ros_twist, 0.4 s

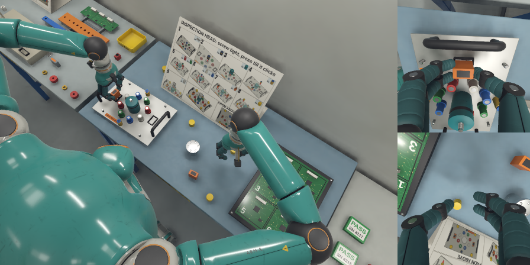R 417 -198 102, 0 0 -100, -59 81 -1, 30, tips 0 -24 145, 12 23 147, -12 23 147. L 368 325 57, -2 1 -100, 100 3 -2, 25, tips 0 21 145, 12 -21 146, -12 -22 146. Base. Camera 99 -273 897, 36 24 -90, 60 -80 2

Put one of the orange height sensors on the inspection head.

right_twist: {linear: {x: 0.000, y: 0.000, z: 0.000}, angular: {x: 0.00, y: 0.00, z: 0.00}}
right_gripper: {position: 0.030}
right_thumb: {thumb_x: 0.000, thumb_y: 0.000, thumb_z: 0.000}
right_index: {index_x: 0.000, index_y: 0.000, index_z: 0.000}
right_middle: {middle_x: 0.000, middle_y: 0.000, middle_z: 0.000}
left_twist: {linear: {x: 0.000, y: 0.001, z: -0.023}, angular: {x: 0.00, y: 0.00, z: 0.00}}
left_gripper: {position: 0.010}
left_thumb: {thumb_x: 0.000, thumb_y: 0.000, thumb_z: 0.000}
left_index: {index_x: 0.000, index_y: 0.000, index_z: 0.000}
left_middle: {middle_x: 0.000, middle_y: 0.000, middle_z: 0.000}
cmd_vel: {linear: {x: 0.000, y: 0.000}, angular: {z: 0.000}}
